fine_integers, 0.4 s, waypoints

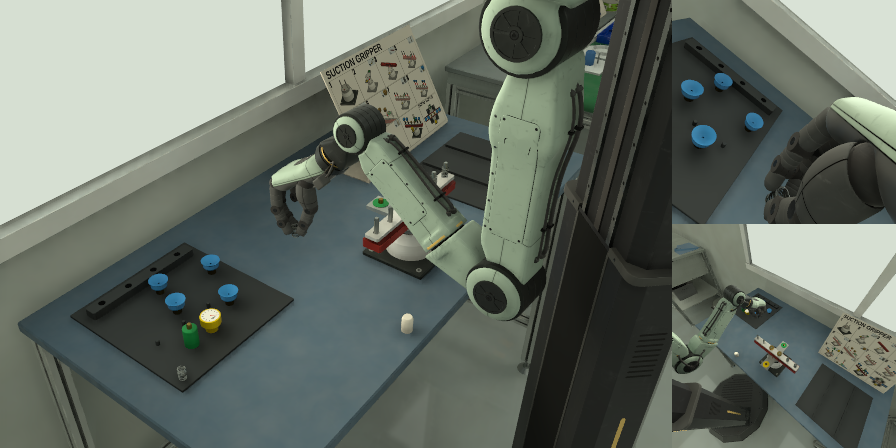R 386 -263 163, 1 1 -100, 78 -62 1, 6, tips 20 44 149, 31 68 150, 8 69 150, -13 49 73. Base. Camera 411 812 916, -8 -82 -57, -100 10 -1
38633,-26347,16322,-28291,-13632,-235,570,1964,4371,14882,3113,6757,14998,776,6945,14970,-1326,4943,7294,0,0,0

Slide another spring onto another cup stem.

30144,-29588,18297,-28038,-14226,12,0,1975,4874,14761,3057,6507,14920,796,6750,14900,-1422,5008,7232,35,2,4
